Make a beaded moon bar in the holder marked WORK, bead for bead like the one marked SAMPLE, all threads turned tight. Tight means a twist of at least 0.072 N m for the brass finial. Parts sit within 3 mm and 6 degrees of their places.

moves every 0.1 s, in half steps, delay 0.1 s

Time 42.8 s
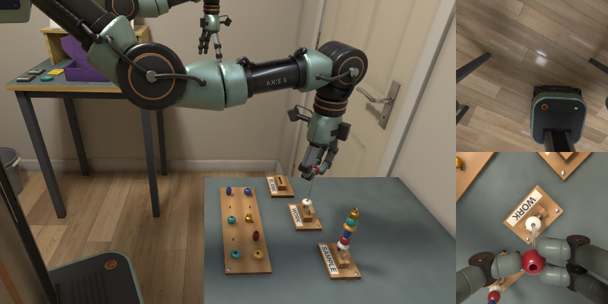C532 R550595381500600500564500577010t500485630i512512631m488512630e472540363 L486576545500600500547500412126t500575645i512426647m488426647e417530508

R498506501
R497506499
R496504499
R496502499
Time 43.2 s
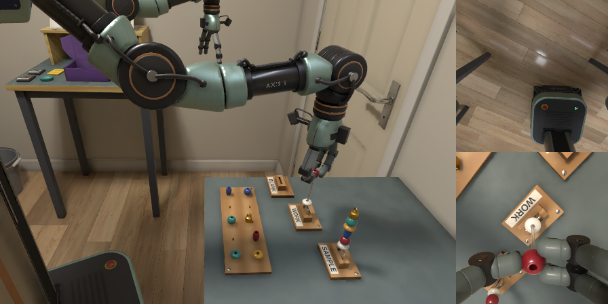C532 R551597381500600500564500577010t500485630i512512631m488512630e472540364 L486576545500600500547500412126t500575645i512426647m488426647e417530508

hold
hold
R498508501
R496522501
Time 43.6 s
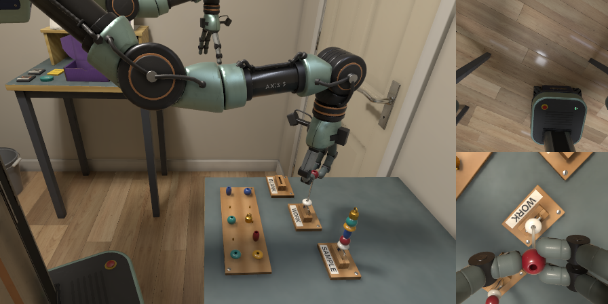C532 R551598381500600500564500577010t500485630i512512631m488512630e472540364 L486576545500600500547500412126t500575645i512426647m488426647e417530508

R496542501
R496556501
R498556501
R498544501t500504498i500497499m500497499
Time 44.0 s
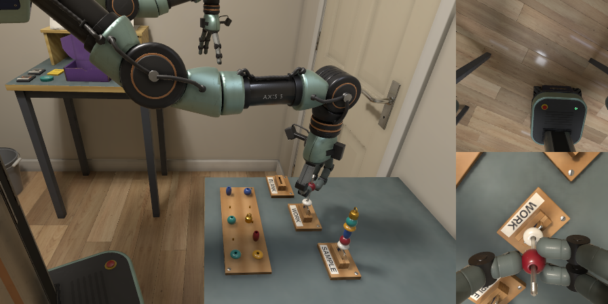C532 R551608381500600500564500577010t500485630i512512631m488512630e472540366 L486576545500600500547500412126t500575645i512426647m488426647e417530508

R497528499t500505497m500496499
R496518499t500503498i500498499m500498499
Rt500501500i500499500m500499500
Rt500499501i500501500m500500499
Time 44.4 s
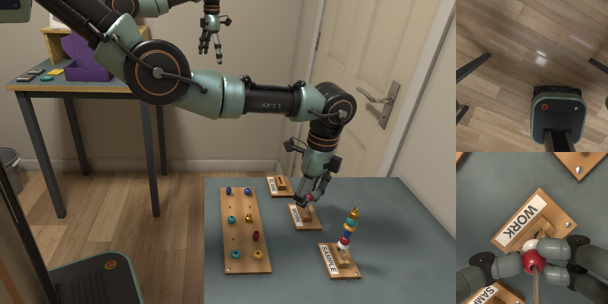C532 R551614381500600500564500577011t500485629i512512631m488513631e473539368 L486576545500600500547500412126t500575645i512426647m488426647e416530508

Rt500497500i500502499m500502499
Rt500497499i500503499m500503499
Rt500497500i500503500
Rt500499500i500503500m500502500
